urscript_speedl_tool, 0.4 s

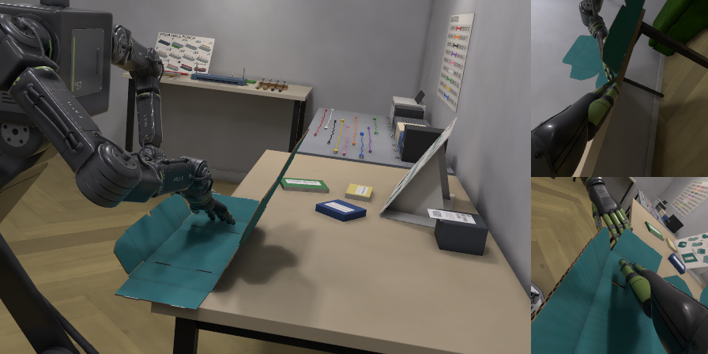R -101 547 1409, 1 100 3, 35 -3 94, 30, tips 56 104 74, 27 142 99, 4 155 100, -18 143 99, -39 120 89. L -138 571 1651, 59 80 -8, -42 39 82, 29, tips 56 -104 74, 27 -143 97, 5 -151 104, -18 -145 97, -39 -119 90. Base. Camera 1293, 3 26 97, 99 -11 0

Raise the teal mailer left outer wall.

speedl(in_tool([0.000, 0.000, 0.000, 0.00, 0.00, 0.00]), a=5) # right
rq_move(216) # right
set_thumb([0.000, 0.000, 0.000]) # right
set_index([0.000, 0.006, -0.003]) # right
set_middle([0.000, 0.000, 0.000]) # right
set_ring([0.002, 0.003, -0.005]) # right
set_little([0.000, 0.000, 0.000]) # right
speedl(in_tool([-0.042, -0.158, 0.004, 0.22, 0.19, 0.51]), a=5) # left
rq_move(177) # left
set_thumb([0.000, 0.000, 0.000]) # left
set_index([0.000, 0.000, 0.000]) # left
set_middle([-0.002, -0.004, -0.005]) # left
set_ring([0.000, 0.000, 0.000]) # left
set_little([-0.002, -0.004, -0.004]) # left
set_base([0.000, 0.000, 0.000])
